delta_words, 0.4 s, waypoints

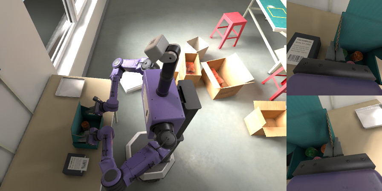R -301 1112 616, -85 53 6, 7 0 100, 6. L -311 1112 413, -85 53 2, 3 0 100, 6. Base. Camera 2061, 6 82 57, 100 -7 0

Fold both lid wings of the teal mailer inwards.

R right 20 down 26 near 1 tipaway 1 tipleft 20 close 6 L right 18 down 26 near 1 tipaway 1 tipleft 20 close 6 B500500500
